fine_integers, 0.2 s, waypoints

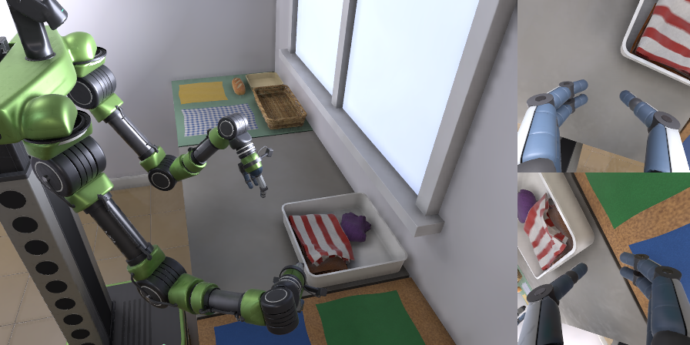R 597 -418 85, 33 42 -85, -38 -76 -52, 46, tips 0 -32 145, 12 31 146, -12 31 146. L 568 -49 154, 20 6 -98, 29 -96 0, 45, tips 0 32 145, 12 -31 147, -12 -30 147. Base. Camera 346 -1033 975, 18 78 -60, 97 -23 -1
59690,-41788,8496,-25317,6400,-3016,4609,0,-3227,14523,1151,3097,14648,-1152,3086,14634,56780,-4875,15393,-30583,-4563,-3199,4532,0,3195,14546,1152,-3061,14681,-1151,-3034,14653,0,0,0

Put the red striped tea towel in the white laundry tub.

done
